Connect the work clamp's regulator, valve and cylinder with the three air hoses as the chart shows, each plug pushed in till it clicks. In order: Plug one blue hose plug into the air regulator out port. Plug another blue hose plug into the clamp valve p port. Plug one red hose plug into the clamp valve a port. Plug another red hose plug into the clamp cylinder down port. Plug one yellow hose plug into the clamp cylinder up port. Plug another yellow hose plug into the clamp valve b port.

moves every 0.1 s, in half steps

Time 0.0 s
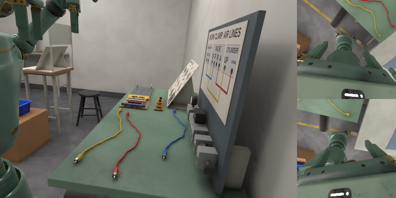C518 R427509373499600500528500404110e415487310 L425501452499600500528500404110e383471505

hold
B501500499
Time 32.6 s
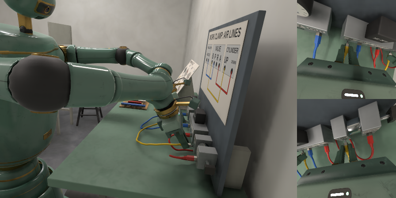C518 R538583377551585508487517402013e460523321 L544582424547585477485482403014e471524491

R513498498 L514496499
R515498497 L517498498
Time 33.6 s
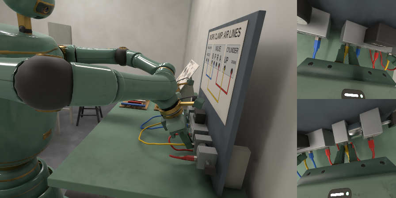C518 R540583377551586508486517402014e461524323 L547582424546586477485482403014e472524488

R497500501 L497498501
R497498501 L497498501
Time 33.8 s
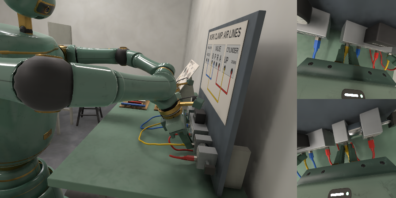C518 R540583377552585508487517402014e461524322 L547582424547585477485482403014e472524489

hold
L497498501
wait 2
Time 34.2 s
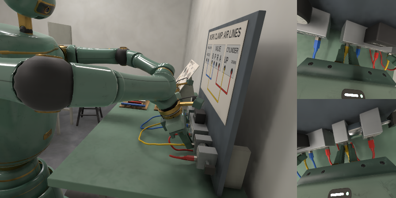C518 R540583377552585508487517402014e461523322 L547582424547585477485482403014e472524489

hold
R496498500500500500516 L496498500500500500516
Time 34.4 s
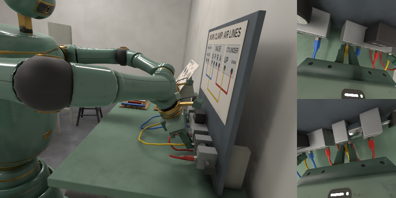C518 R540583377552585508487517402018e461523322 L547582424547585477485482403014e472524489

hold
hold
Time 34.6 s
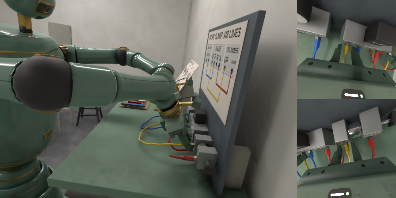C518 R540583377552585508487517402030e461523322 L546582424547585477485482403030e472524489

L499498502
R500496500 L499494502
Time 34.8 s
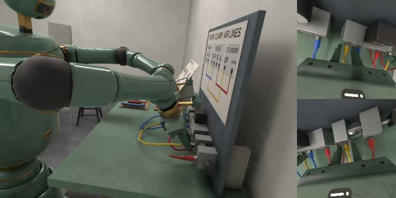C518 R540583377552585508487517402030e461523322 L546582424547585477485482403030e472524489

R497474498 L498474503
R491448495 L493448508
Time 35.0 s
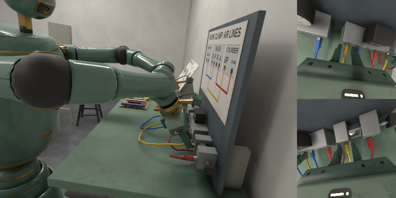C518 R539579377552585508487517402030e461522322 L546578424547585477485482403030e471523490

R474420492 L479420513
R453404489 L460404521
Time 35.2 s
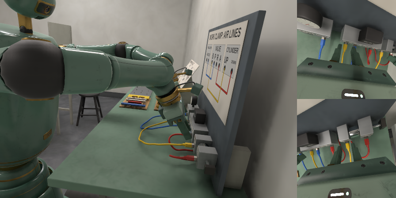C518 R536570376552585508487517402030e459518320 L544569426547585477485482403030e470518492

R430410485 L437410533e476450562
R412428480 L420428544e466454575
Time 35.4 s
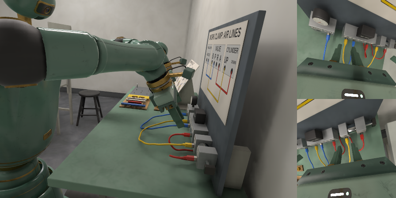C518 R528561374552585508487517402030e455512315 L536560430547585477485482403030e468512499

R399452475 L410450552e457462584
R393468474 L405468554e453472582
